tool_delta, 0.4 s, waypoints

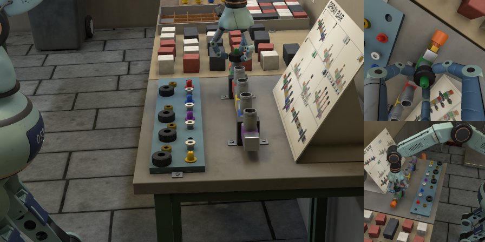R 129 548 1612, 0 100 0, 100 0 -3, 43, tips 0 -29 132, 28 9 133, -24 18 133. Base. Camera 647, -2 41 91, 100 4 0

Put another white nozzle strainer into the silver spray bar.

R500500495500500500504t500497500i501505500m497498500 B500500500
